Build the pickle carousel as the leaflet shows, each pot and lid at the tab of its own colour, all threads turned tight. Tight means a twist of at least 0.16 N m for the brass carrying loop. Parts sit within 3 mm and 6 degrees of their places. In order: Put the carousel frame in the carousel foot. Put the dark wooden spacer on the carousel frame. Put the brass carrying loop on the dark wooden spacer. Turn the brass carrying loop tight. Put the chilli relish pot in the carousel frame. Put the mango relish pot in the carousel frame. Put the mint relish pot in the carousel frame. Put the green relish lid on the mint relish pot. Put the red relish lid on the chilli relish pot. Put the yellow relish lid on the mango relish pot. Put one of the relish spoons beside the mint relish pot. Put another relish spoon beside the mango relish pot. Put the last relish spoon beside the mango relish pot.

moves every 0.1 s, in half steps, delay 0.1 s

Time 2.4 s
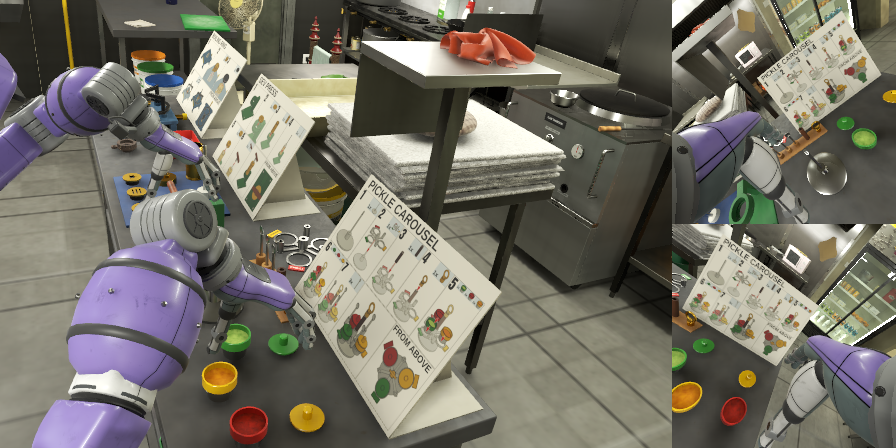C529 R490627397500600500592500539096t515488623i521606624m504606625r487607622e455615322 L443624484500600500408500461096t515512623i521394624m504394625r487393622e366610515

hold
R500496500 L500496500
R500484500e502494506 L500484500e513506501
R498468501e503484507 L497468499e521502499
R498456501e501474508 L498458501e522492496
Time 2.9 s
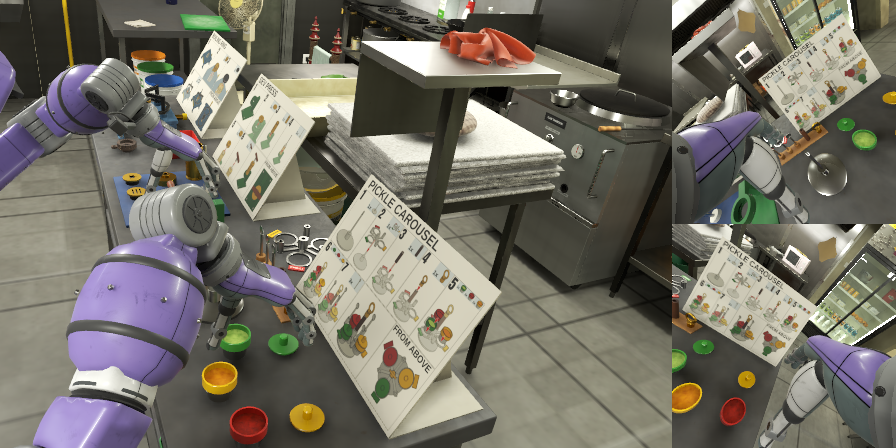C529 R490623397500600500592500539096t515488623i521606624m504606625r487607622e455613323 L443620484500600500408500461096t515512623i521394624m504394625r487393622e368610515

R499450498499500498500e502468510 L500450500502500499500e523484493
R499448498e498462507 L500448500e517476494
R500462500500500500500e497466503 L499460498e509474496
R500460500e497464503 L500460500500500500500e509474495
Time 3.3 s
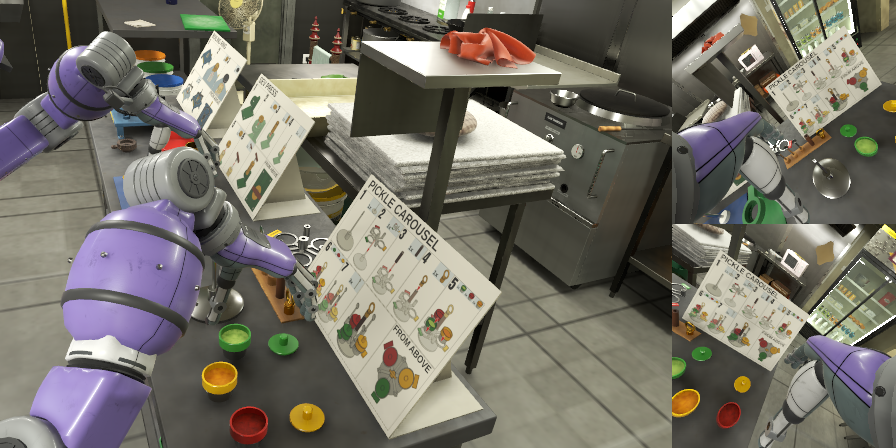C529 R490613396501600500592499539096t515488623i521606624m504606625r487607622e455605324 L442609484501600500408501461096t515512623i521394624m504394625r487393622e372605513

R500460500e496464501 L500460500e509474495
R500458500e496462501 L500458500e508470493
R500458500e494460500 L500460500e507468495
R500456500e494458500 L500458500e506468493
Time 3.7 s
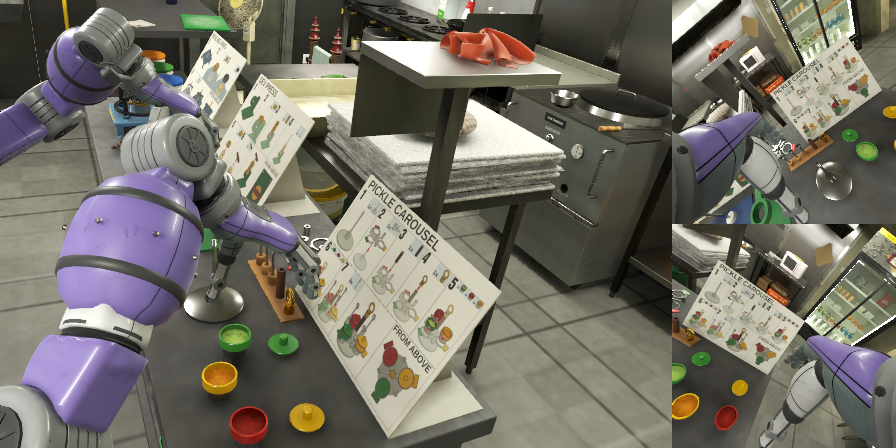C529 R490603396501600500592499539096t515488623i521606624m504606625r487607622e454597325 L442600484501600500408501461096t515512623i521394624m504394625r487393622e374599512

R498462501e494462500 L500460500e504470492
R500462500e494462500 L500462500e505472492
R503466501e491462499 L502466499e505474492
R503476501e490466497 L502476499e504480492
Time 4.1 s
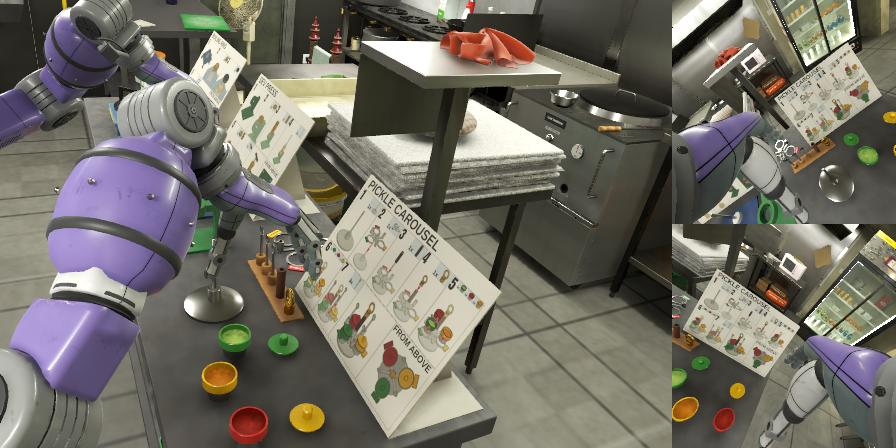C529 R490595396501600500592499539096t515488623i521606624m504606625r487607622e453588325 L442592484501600500408501461096t515512623i521394624m504394625r487393622e375592510

R503494501e495482498 L503492501499500503500e506498493
R503504501499500503500 L503502501e509508495
hold
L500498500
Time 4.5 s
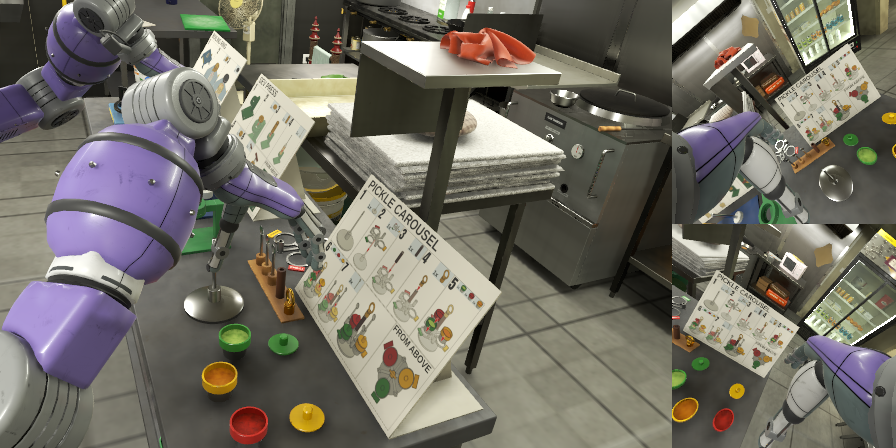C529 R491595397499600499592501539096t515488623i521606624m504606625r487607622e452586325 L443592484500600499408499461096t515512623i521394624m504394625r487393622e376593509

R497494499
hold
hold
Li501500500r500511501
Li502500500m501500500r500542494
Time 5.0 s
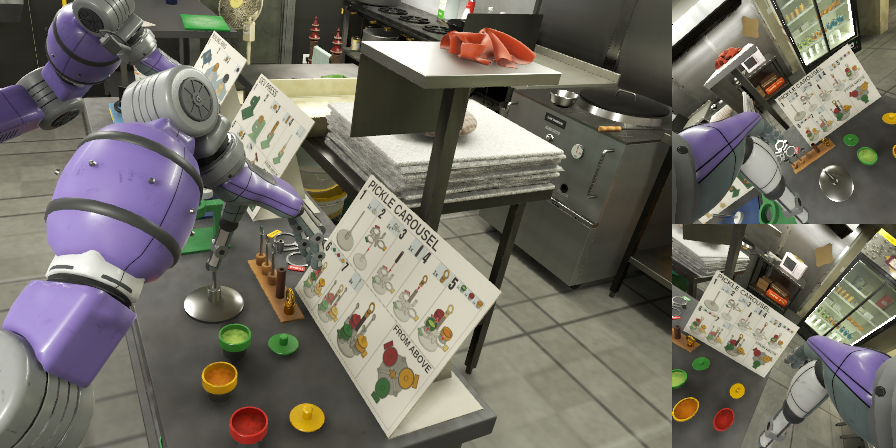C529 R490594397500600500592500539096t515488623i521606624m504606625r487607622e452586325 L443591484500600499408500461096t515512623i521394624m504394625r487393622e376593509

Li502500500m502500500r502563467
Lr503550448
Lr502523456
hold
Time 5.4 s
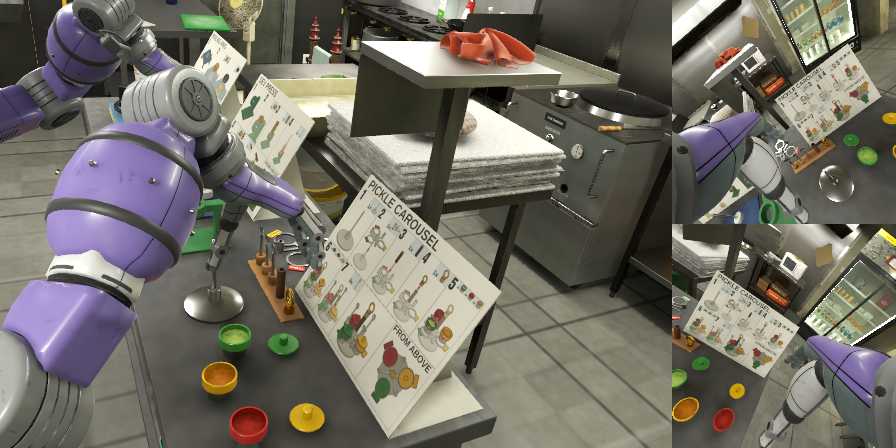C529 R490594397500600500592500539096t515488623i521606624m504606625r487607622e452586325 L443591484500600499408500461096t515512623i523394624m506394625r490460580e376593509

Lr500500492
Lr500499496
hold
R500500500i501500500r500489501
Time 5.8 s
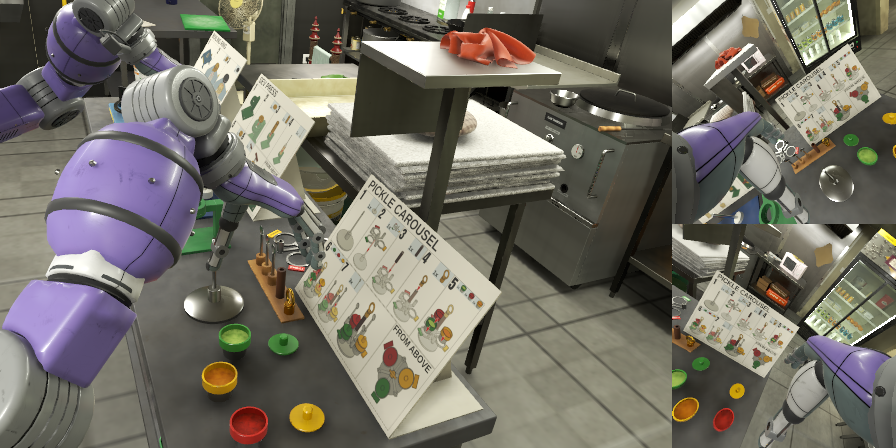C529 R490594397500600500592500539096t515488623i521606624m504606625r487607622e452586325 L443591484500600499408500461096t515512623i523394624m506394625r490460566e376593509

Ri502500500m501500500r500458494
Ri502500500m502500500r502437467
Rm502500500r503450448
Rr502479458
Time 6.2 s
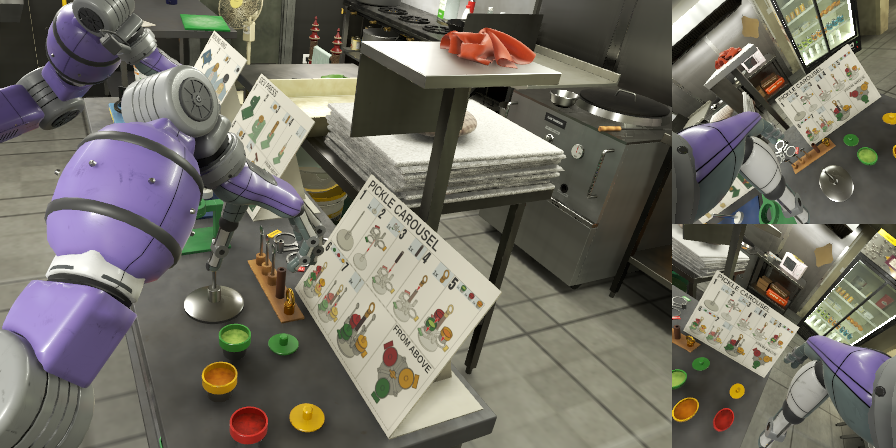C529 R490594397500600500592500539096t515488623i523605624m505606625r488550602e452586325 L443591484500600499408500461096t515512623i523394624m506394625r490460566e376593509

Rr501496480
Rr500499493
Rr500500495
Rr500501496 B501501499
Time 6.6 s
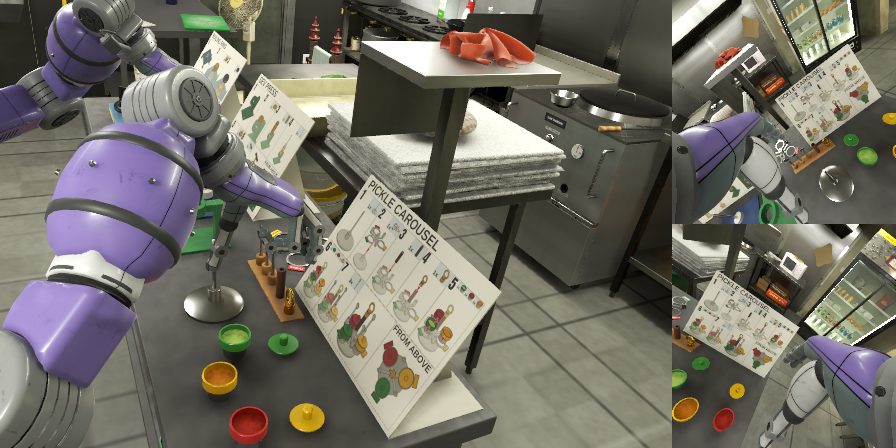C529 R490594397500600500592500539096t515488623i523606624m506606625r490539569e452586325 L443591484500600499408500461096t515512623i523394624m506394625r490460566e376593509

B502505497
B504510495
B506515493
B508520490
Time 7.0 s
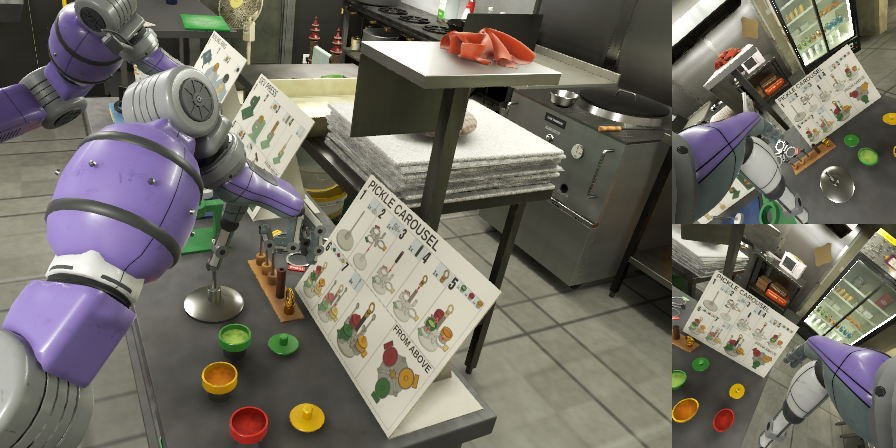C529 R490594398500600500592500538096t515488623i523606624m506606625r490540566e451586328 L444591485500600500408500462096t515512623i523394624m506394625r490460566e378593513

B510524488
B512528485
B513530484
B514532483
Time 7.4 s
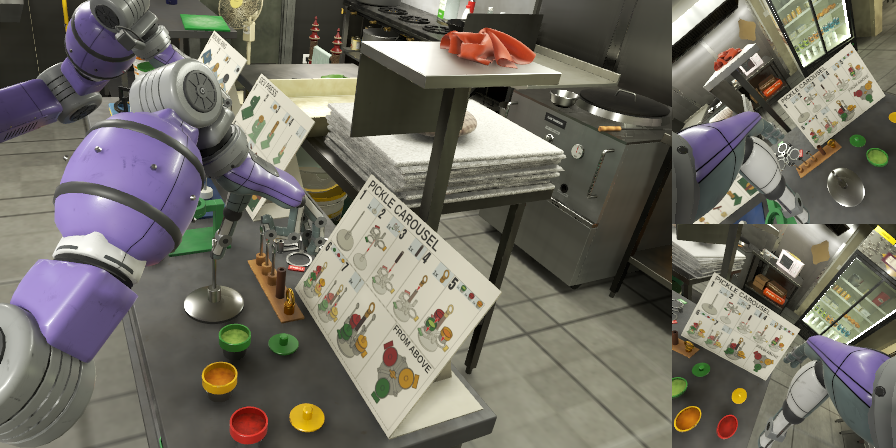C529 R491594404500600500594500534096t515488623i523606624m506606625r490540566e448586336 L448591494500600499406500465096t515512623i523394624m506394625r490460566e383593524

B515535482
B515537481
B516538480
B516537480
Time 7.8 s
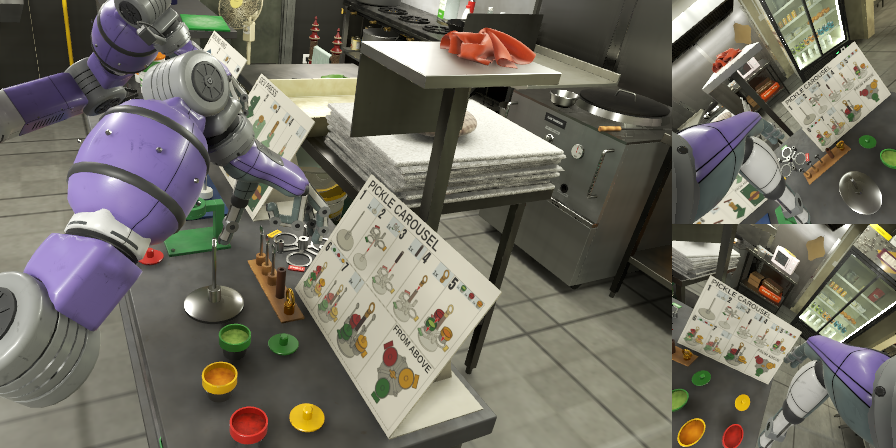C529 R491594413500600500596500529096t515488623i523606624m506606625r490540566e445586347 L453591504500600499404500471096t515512623i523394624m506394625r490460566e391593539

B516536481
B514534482
B514533483
B513531484
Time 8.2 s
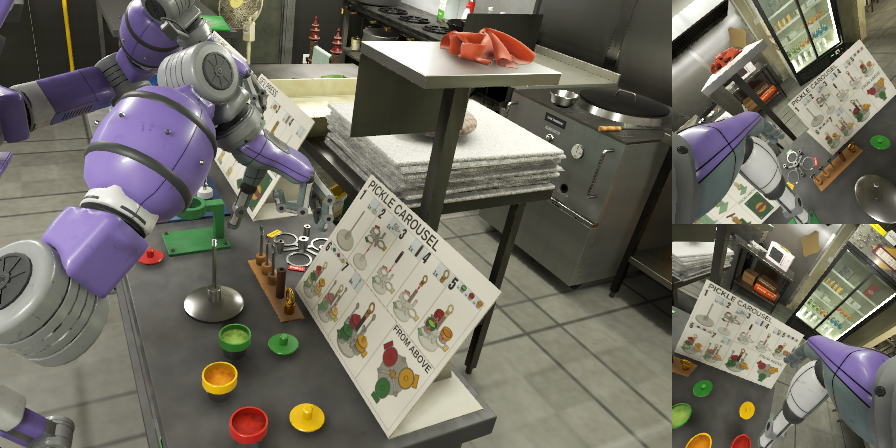C529 R493594421500600500597500524096t515488623i523606624m506606625r490540566e443586358 L460591515500600499403500476096t515512623i523394624m506394625r490460566e399593552

B512528486
B510524487
B508519490
B506514492
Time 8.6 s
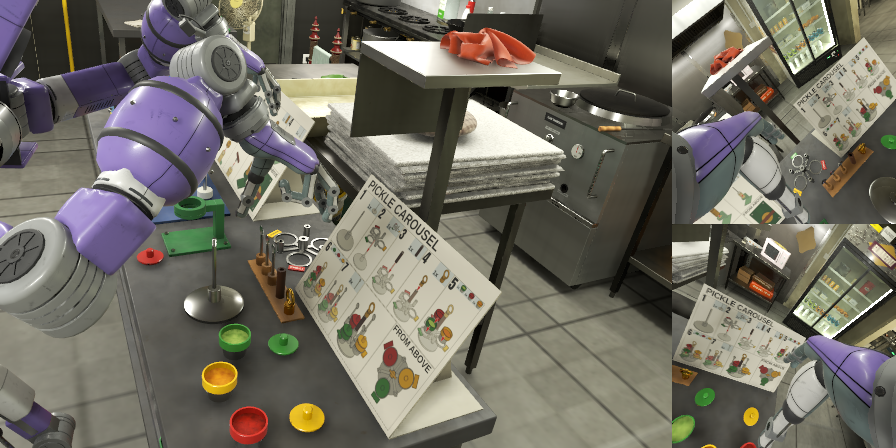C529 R494594428500600499598500520096t515488623i523606624m506606625r490540566e442586366 L465591523500600499402500480096t515512623i523394624m506394625r490460566e405593562

B504510495
B502505497
hold
hold
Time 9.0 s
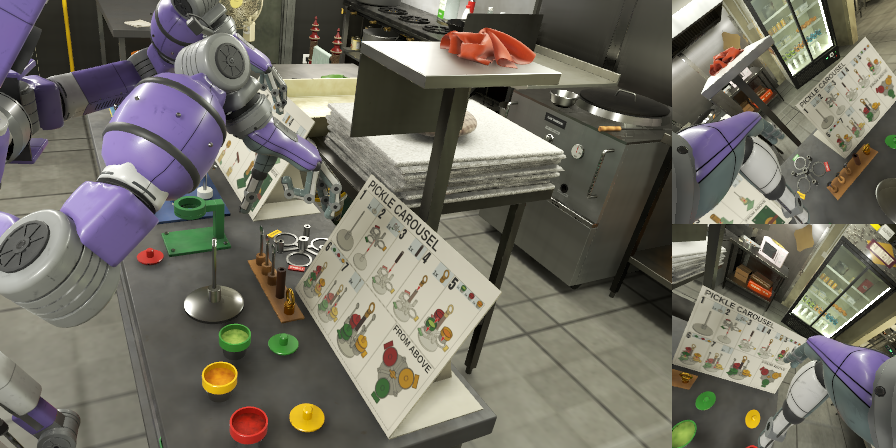C529 R495594430500600499598500518096t515488623i523606624m506606625r490540566e442586368 L467591525500600499402500482096t515512623i523394624m506394625r490460566e407593564

hold
hold
hold
hold
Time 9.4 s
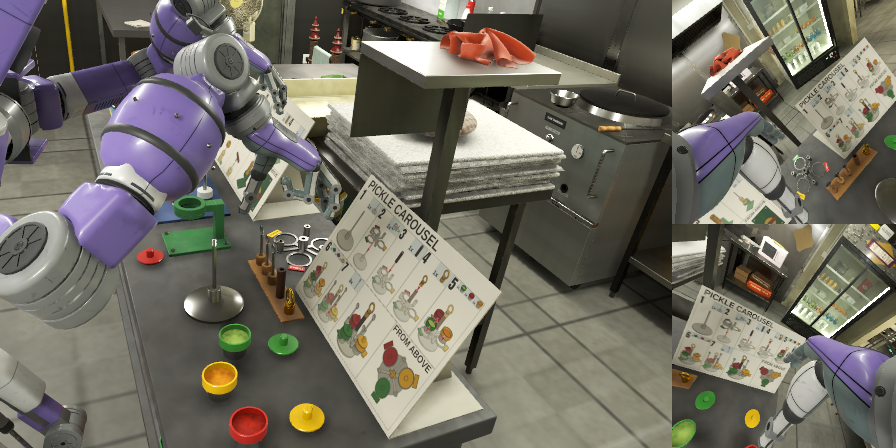C529 R495594429500600500598500518096t515488623i523606624m506606625r490540566e442586368 L467591525500600499402500482096t515512623i523394624m506394625r490460566e407593564

hold
L516538513493496498500t500497501i501506501m500503500e475514520
L533578526487492494500t500491501i501512501m500509500e459536533
L538594533485492493500t500488501i500514501m500512500
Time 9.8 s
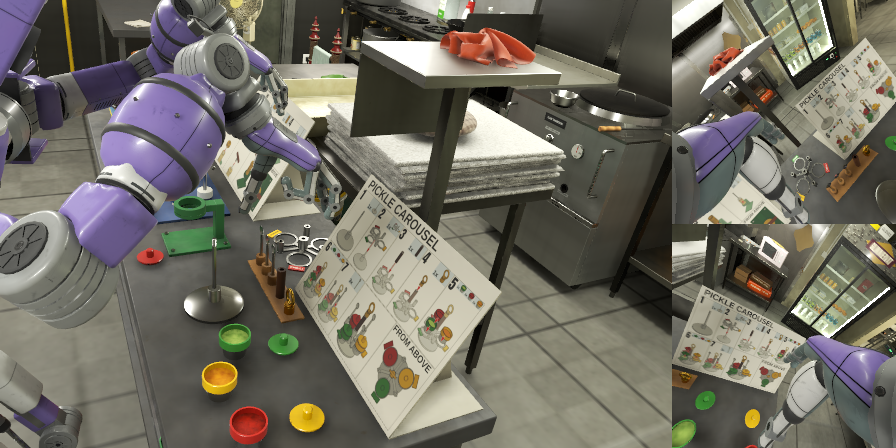C529 R495594429500600500598500518096t515488623i523606624m506606625r490540566e442586368 L469597526501600496402500479096t515511624i524399625m506396625r490460566e403596567

L537594531483492494500t500489500i500512500m500512500
L539592530482492492500t500489500i500511500m500512500
L537592531484492491500t500487500i500511500m500512500
L538594533485490493500t500486500i500511500m500512500
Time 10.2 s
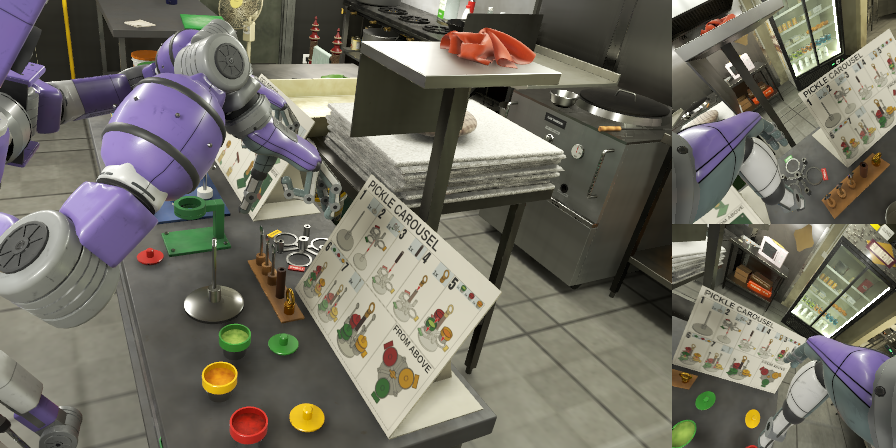C529 R495594429500600500598500518096t515488623i523606624m506606625r490540566e442586368 L478617533507599484404502474067t515495624i524415626m506412625r490460566e395608571

L540594532485490493500t500488500i500505500m500512500
L539594530484490491500t500497500i500505500m500505500
L537590529484492491500t500498500m500504500
L537592531484492491500t500501500i500501500m500501500
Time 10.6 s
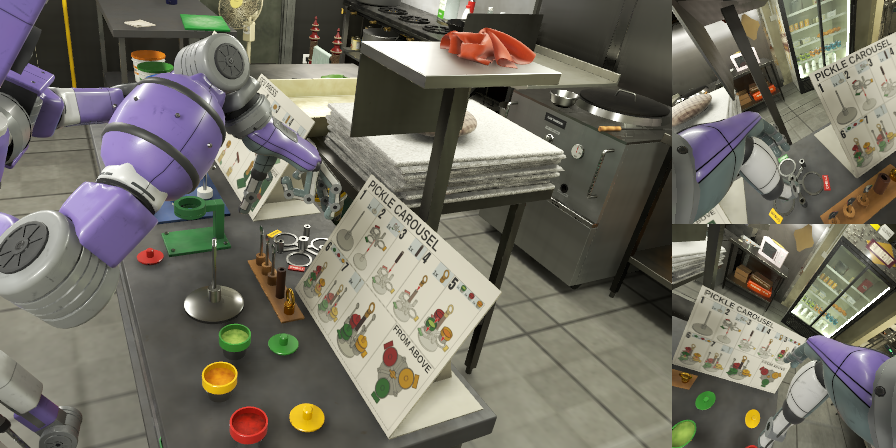C529 R495594429500600500598500518096t515488623i523606624m506606625r490540566e442586368 L487637539513595473406504467045t515484624i524424626m506423625r490460566e390618572

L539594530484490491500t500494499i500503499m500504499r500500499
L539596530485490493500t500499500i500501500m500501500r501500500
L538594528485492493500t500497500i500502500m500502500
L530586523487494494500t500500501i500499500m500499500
